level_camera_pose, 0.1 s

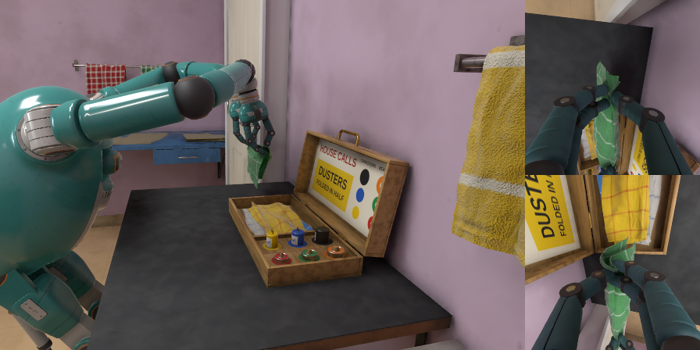R 5 205 1113, 27 96 8, -93 28 -24, 0, tips 0 -6 146, 12 7 148, -12 0 145. L -40 210 1296, 27 96 7, 93 -28 22, 0, tips 0 6 146, 12 -12 147, -12 -10 147. Base. Camera 413, 0 25 97, 100 -2 0
R501551528527596508407528476000t500500500i500500500m500500500 L490553574527596507593472522000t500500500i500500500m500500500 B500500500

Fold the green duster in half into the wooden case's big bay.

R503551522528596508407529476000t500507497i500493497m500498499 L492553568528596507593471522000t500491496i500506498m500507497
